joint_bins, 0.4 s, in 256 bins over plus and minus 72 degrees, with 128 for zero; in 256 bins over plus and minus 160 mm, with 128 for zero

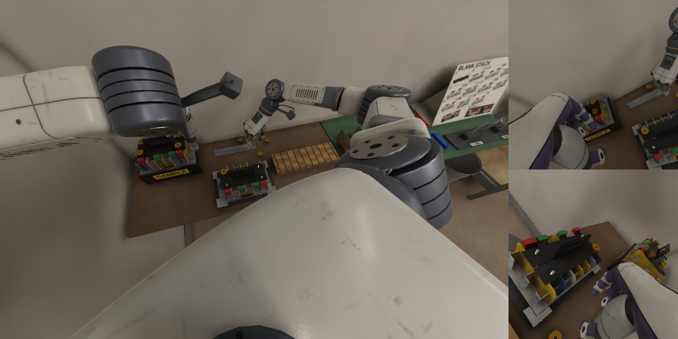R joints 40 64 -58 88 110 -66 -82, 466 -328 144, -1 2 -100, 3 100 2, 23, tips 14 20 124, 15 74 126, 6 43 74, -10 41 66, -22 39 60. L joints 100 9 -84 122 66 -97 97, 392 -81 418, 0 0 -100, -97 24 0, 15, tips 15 -26 124, 15 -68 126, 7 -44 74, -10 -40 66, -22 -39 59. Torso joints 888. Base. Head -38 61. Camera 102 -40 732, 38 -30 -87, -61 -79 0

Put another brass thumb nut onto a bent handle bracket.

115 121 130 109 132 143 119 61 128 128 128 128 128 128 128 128 128 128 128 128 128 128 128 128 128 128 128 128 128 128 41 128 128 128 128 128 128 128 128 128 128 128 128 128 128 128 128 128 128 128 128 128
